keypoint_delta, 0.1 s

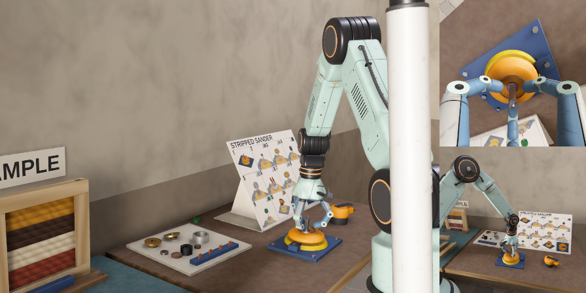R 266 460 1255, 0 100 -1, -99 0 11, 35, tips 0 -26 133, 22 13 132, -22 12 133. Base. Camera 1365, 1 18 98, 100 -3 0

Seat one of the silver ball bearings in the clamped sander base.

R500503500488500501512500499t500511500i491494501m509495500 B500500500
